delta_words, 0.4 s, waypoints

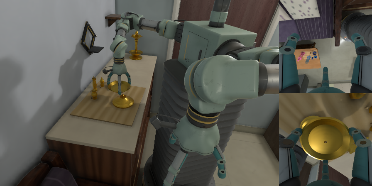R -97 522 902, 0 100 0, -12 0 99, 129, tips 0 -74 148, 64 36 148, -61 35 149. L 133 372 266, 0 100 0, -27 0 96, 142, tips 0 82 147, 71 -41 147, -71 -41 147. Base. Camera 624, 2 53 85, 100 -5 0

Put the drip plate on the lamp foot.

R right 7 down 1 near 9 close 15t502529503i462475501m533481501 L near 1 tipaway 0 B500500500
